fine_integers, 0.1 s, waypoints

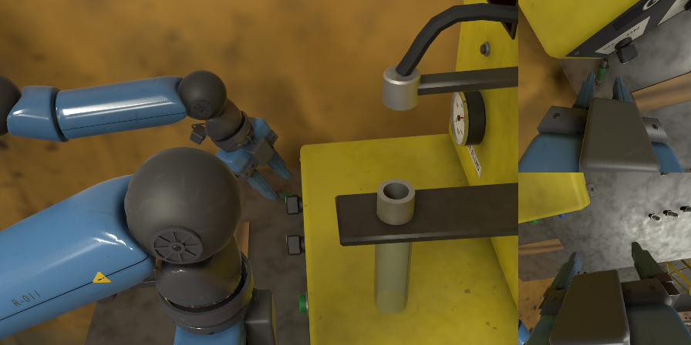R 683 -216 264, 0 0 -100, 0 -100 0, 94. L 702 274 72, 41 9 -91, -59 -74 -33, 36. Camera 767 -487 738, -9 76 -64, 99 2 -12
68290,-21580,26426,31403,-4,-2,9400,70195,27370,7177,-26786,10095,-5308,3552

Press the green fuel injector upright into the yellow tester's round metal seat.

68269,-21566,26438,31405,-2,-3,9400,70577,27674,6748,-26637,10377,-4917,3552
